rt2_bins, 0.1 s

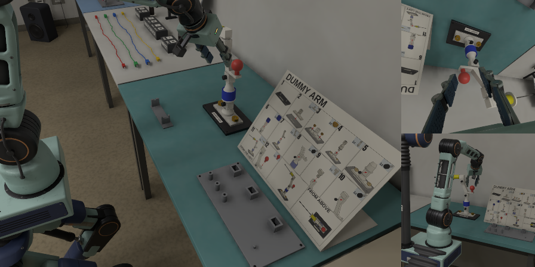R 604 61 293, 53 31 -79, -58 82 -6, 51. Base. Camera 203 -707 716, 32 70 -64, 91 -41 0

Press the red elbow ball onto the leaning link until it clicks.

0 126 128 128 128 128 128 160 128 128 128
